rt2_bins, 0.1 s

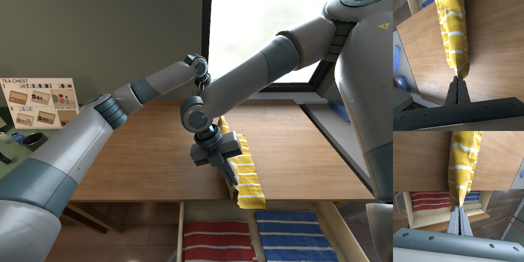R 354 -115 972, -21 -45 -87, 0 -89 46, 3. L 694 -114 974, 9 -45 -89, 0 89 -46, 2. Base. Head 0 45. Camera 138 0 1413, 70 0 -71, 0 -100 0

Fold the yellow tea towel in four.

0 128 137 119 128 127 129 253 127 137 119 128 128 128 255 128 128 128 128 128
